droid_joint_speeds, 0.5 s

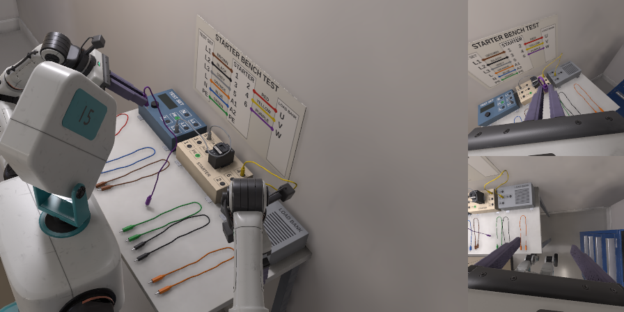R joints 134 54 -87 106 -58 103 -112, 384 -216 405, 22 17 -96, -13 -97 -20, 128. L joints 119 91 -60 126 108 -89 24, 381 330 435, 73 -25 -64, -33 -95 0, 13. Torso joints 391. Base. Camera -58 -731 1309, 43 59 -68, 85 -51 10

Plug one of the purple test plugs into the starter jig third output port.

[-0.01, 0.01, 0.00, 0.02, -0.01, -0.01, 0.00, 0.00, -0.18, -0.42, -0.53, -0.21, -0.41, 0.24, 0.07, 1.00, 0.005, 0.000, 0.000, 0.000]
